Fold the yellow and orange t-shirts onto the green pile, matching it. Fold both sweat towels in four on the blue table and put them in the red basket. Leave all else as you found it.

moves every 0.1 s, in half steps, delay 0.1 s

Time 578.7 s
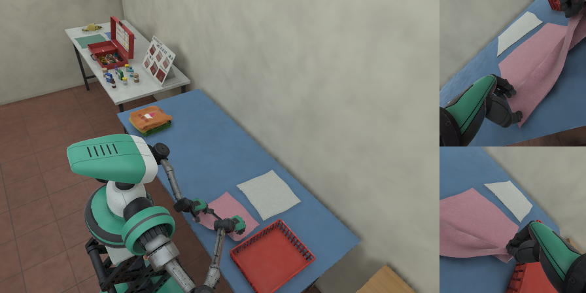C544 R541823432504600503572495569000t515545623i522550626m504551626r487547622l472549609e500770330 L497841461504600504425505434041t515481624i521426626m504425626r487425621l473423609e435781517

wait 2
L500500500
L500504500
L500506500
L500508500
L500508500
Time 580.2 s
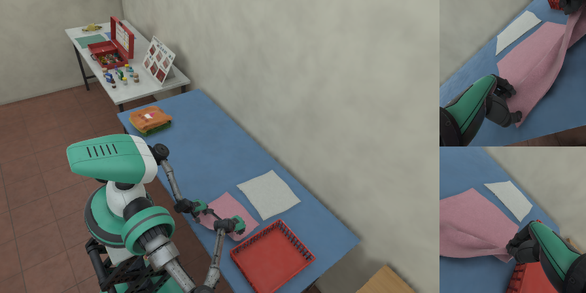C544 R540823432504600503572495569000t515545623i522550626m504551626r487547622l472549609e500770330 L497842461504600503425505434040t514481624i521426626m504425625r487425621l473423609e435782517

Lt501495500i500506500m500504500r500505500l500505500
L501506504
L503506505t501495500i500506500m500504501r500505500l500505500
L504506507t501495500i500506500m500504501r500505500l500505500
Lt501495500i500506500m500505500r500505500l500505500
L502506507t501495500i500507500m500505500r500505500l500505500
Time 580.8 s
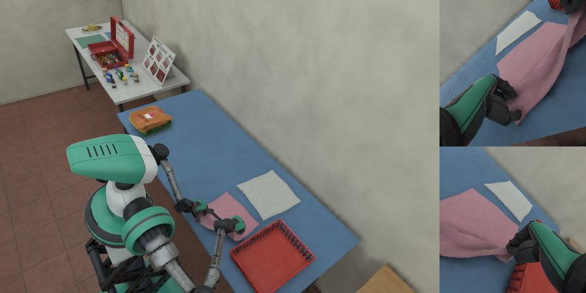C544 R541823432504600503572495569000t515545623i522550626m504551626r487547622l472549609e500770330 L498842461504600503425505434027t514476625i521435626m504432625r488434621l473431609e435782517

L503506505t501495500i500507500m500505500r500505500l500505500
L505506505t500494500i500507500m500505500r500505500l500505500
L503506505t500494500i500508499m500505500r500505500l500505500
L503506505t500494500i500508499m500505500r500505500l500505500
L503506505t501495500i500507499m500505500r500505500l500505500
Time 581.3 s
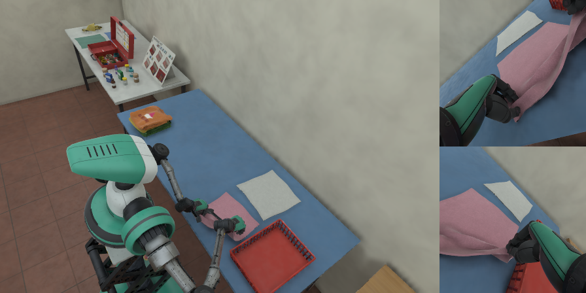C544 R541823432504600503572495569000t515545623i522550626m504551626r487547622l472549609e500770330 L499842462504600503425505434011t514469625i521445626m504440625r488441622l472439609e435782517

L503506505t501494500i500507499m500505500r500505500l500506500
L503508505t501498500i500507499m500505500r500505500l500506500
L503508505t501498499m500505500r500505500l500506500
Li499503499m500505500r500505500l500506500
L501506504m500506500r500505500
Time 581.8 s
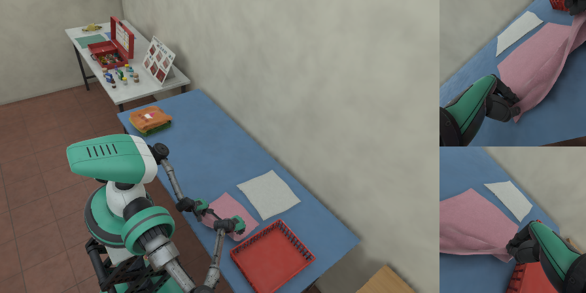C544 R541823432504600503572495569000t515545623i522550626m504551626r487547622l472549609e500770330 L499842463504600503425505434006t514471625i521450626m504448626r487450622l472449610e435781518

Lm500506500
L499508502t502487497i499506497m500502498
Lt503472491i499515494m501505496
Lt505459481i498521489m501508494
Lt507458479i500521489m501508495
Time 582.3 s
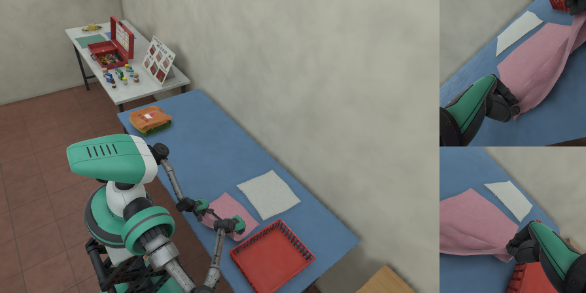C544 R540823432504600503572495569000t515545623i522550626m504551626r487547622l472549609e500770330 L500842463504600503425505434000t513467624i517452625m505452624r487453622l472451609e435782518

Lt507459479m500509495
hold
Lt506460479i498523488
Lt506460479m503510495
hold
Lt506459479
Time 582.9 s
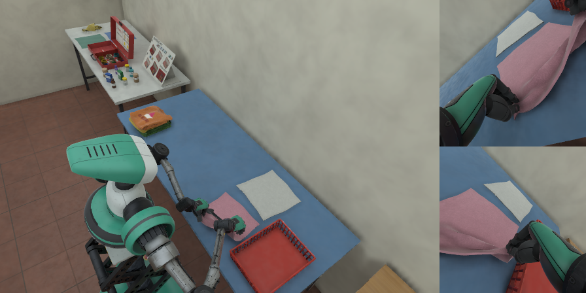C544 R540823432504600503572495569000t515545623i522550626m504551626r487547622l472549609e500770330 L500842463504600503425505434000t515465624i521452625m502452624r487453622l472451609e435782518

L499502504500502500500
L498494506502504501500m503510495
L499486510502508501500i497523488
L499478510500510500500
L499472510500510500500t506459478m503511494
L500472508500510500500
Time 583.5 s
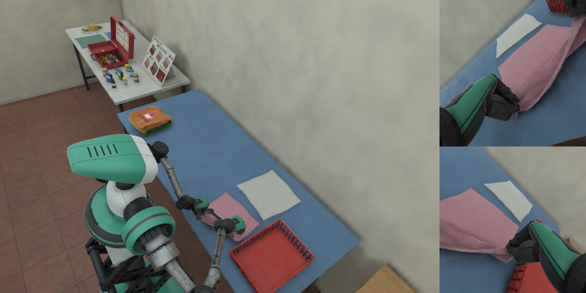C544 R541823432504600503572495569000t515545623i522550626m504551626r487547622l472549609e500770330 L499839465504600503421505439000t515464624i521452625m502452625r487453622l472451609e433779521

L500474508500510500500
L500476508500508500500
L500482506500506500500
L499492502
hold
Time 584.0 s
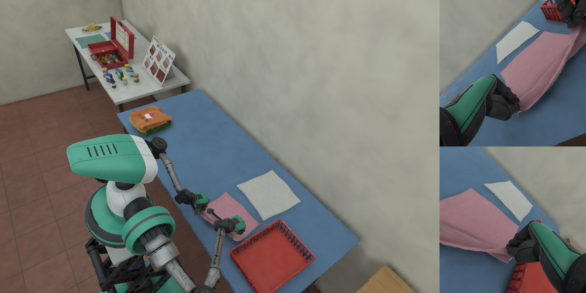C544 R541823432504600503572495569000t515545623i522550626m504551626r487547622l472549609e500770330 L499834466505600503417506444000t515464624i522452625m504452625r487453622l472451609e432776524

hold
hold
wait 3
R500498500 L500490508500502500500
R502496501 L502478517500506500500e492478516
R503494503 L505470522500508500500
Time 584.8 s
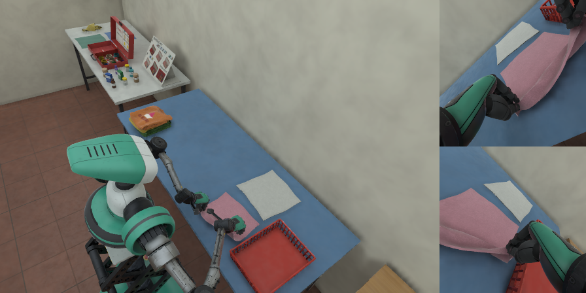C544 R541823432504600503572495569000t515545623i522550626m504551626r487547622l472549609e500770330 L500832468504600503416506446000t515464624i522451625m504452625r487453622l472451609e431774526

R503496503500498500500 L505470522500508500500
R503498503 L506474522500508500500
R507498504 L510476525500508500500
R509498506502500501500 L512480524500510500500
R510498509 L516484525500510500500
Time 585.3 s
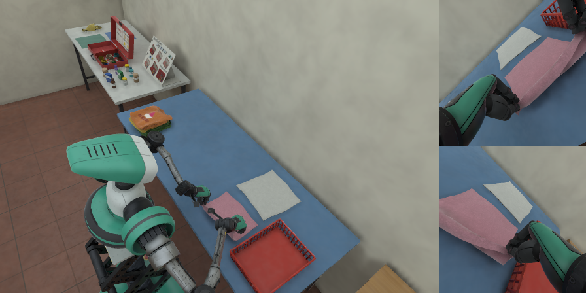C544 R542823433504600503572495570000t515545623i522550626m504551626r487547622l472549609e501771332 L501826473505600503413506451000t516464624i522451625m504452625r487453622l472451609e427769530

R514498510 L520490526500508500500
R517500513 L524496527498506501500
R525502517 L528502526e498488506
R533506523 L534504528500504500500
R540508527 L536508528
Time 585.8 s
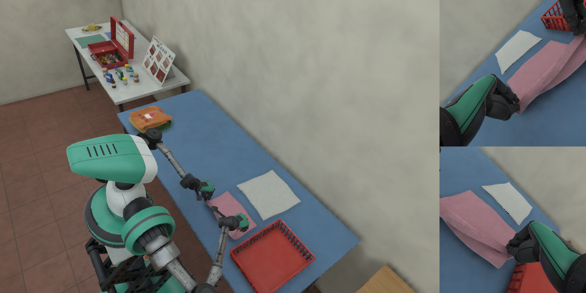C544 R546823436503600504572495569000t515545623i522550626m504551626r487547622l472549609e502777336 L507824480504600502410505457000t516464624i522451625m504452625r487453622l472451609e426766532

R542510530 L538510529500504500500
R538512527 L535512526
R535514524 L533514525501502498500
R534516521 L529518522
R530520520 L528522520
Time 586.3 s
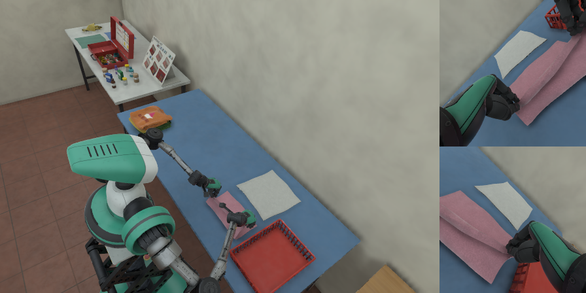C544 R556826443503600504572495569000t515545623i522550626m504551626r487547622l472549609e505784346 L517827486505600502409505459000t516464624i522451625m504452625r487453622l472451609e427767531

R526524517 L525524517500500500500
R523526516 L521526516
R521526514 L517526515e508502494
R518526511 L513524514
R514524510 L511522511
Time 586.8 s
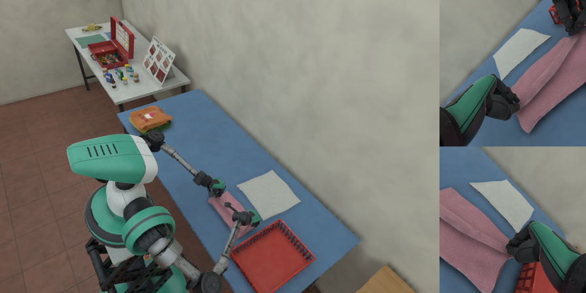C544 R563832447503600504572495570000t515545623i522550626m504551626r487547622l472549609e506788353 L522834490505600502409505459000t516464624i522451625m504452625r487453622l472451609e429769529

R512524509 L510522509
R511526507 L511524507
R509524504 L507522506
R505516503 L503514505
hold
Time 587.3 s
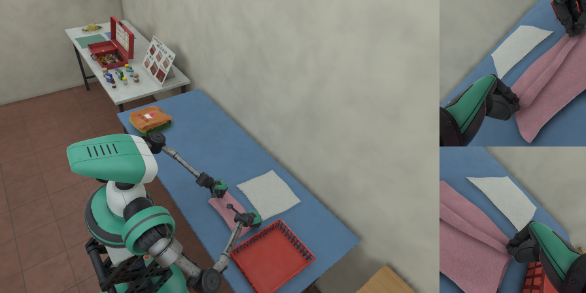C544 R565839450503600504572495569000t515545623i522550626m504551626r487547622l472549609e506790356 L525839493505600502409505459000t516464624i522451625m504452625r487453622l472451609e430771528

hold
L498502499
L500502500
R504498501 L504502501
R507498504 L510500501
R507498504 L512500501
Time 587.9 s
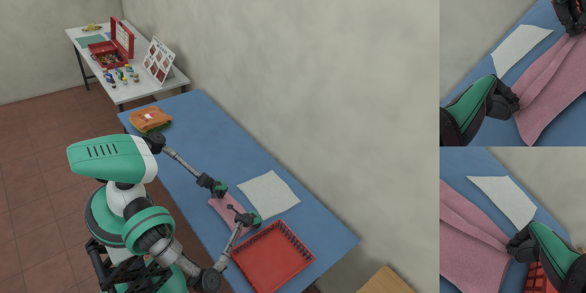C544 R566839450503600504572495569000t515545623i522550626m504551626r487547622l472549609e506790357 L526839493505600502409505459000t516464624i522451625m504452625r487453622l472451609e431771527

R507498504499500498500 L514500502
hold
hold
hold
R499500502t505535479l500501500 L502500501t505461480i496523488
R501500502t503524487i498487494m501494496r500505501l499505501 L503500503t503471487i498514493m501504496r499495501l499495500
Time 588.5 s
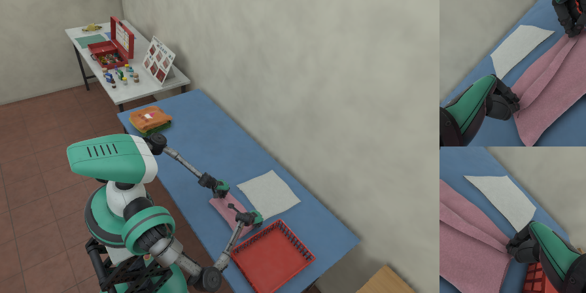C544 R567839451504600503572494569000t515545623i522550626m504551626r487547622l472549609e506791358 L528839493505600502409505459000t516464624i522451625m504452625r487453622l472451609e432771526

R503500503t501500498i499504499m500508499r499515501l499515501 L503500503500502500500t500494497i499494500m500490500r500489500l499486501
Rt499481502i500515501m500515500r500516500l500521500 L503498503t500511500i501484500m500486500r499481500l500480500
R501500502t498477502i499517500m500514499r501515499l501515500 L503498503t500514501i503483500m500482500r500486500
R501500502t499479501i499515499m500512499r501509499l501508499 L506498502t500515501i502486499m500486500r501491500l501492499
R503500503t500493500i499506499m500505500l501503499 Lt500506500i500495499m500494500r501495500l500497499
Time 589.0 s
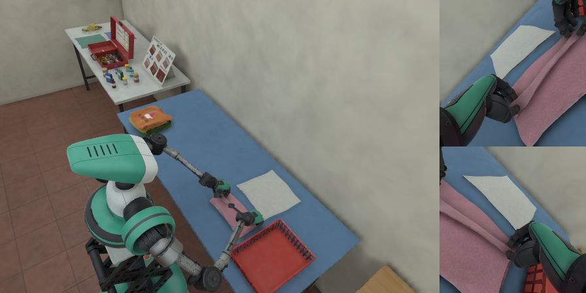C544 R568839451504600503572495569024t515527625i522566626m504566625r487566622l472569610e506791358 L529839494505600502409505460024t515472624i521433626m504434625r487434622l472431610e432771526

R503500503501500502500r500502500 L504498501
Rt500502500i500499500 L503498503i500501500l500499500
R503498503m500499500 L505498503
hold
R501500502 L503500503
